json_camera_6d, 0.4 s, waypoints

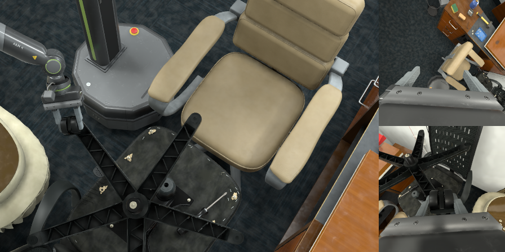R -359 1 1530, 14 87 47, -99 13 6, 49. L 459 -1004 1569, 19 57 80, -1 81 -58, 110. Camera 2478, 5 -38 -92
{"right": {"position": [-0.359, 0.001, 1.530], "rotation": [0.013, 0.472, -0.882, -0.990, 0.131, 0.055], "gripper": 0.049}, "left": {"position": [0.459, -1.004, 1.569], "rotation": [0.983, -0.103, -0.154, -0.006, 0.813, -0.582], "gripper": 0.110}}

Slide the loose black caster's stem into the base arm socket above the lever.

{"right": {"position": [-0.358, -0.001, 1.552], "rotation": [0.006, 0.476, -0.879, -0.989, 0.132, 0.065], "gripper": 0.039}, "left": {"position": [0.459, -1.004, 1.570], "rotation": [0.983, -0.103, -0.154, -0.006, 0.813, -0.583], "gripper": 0.110}}
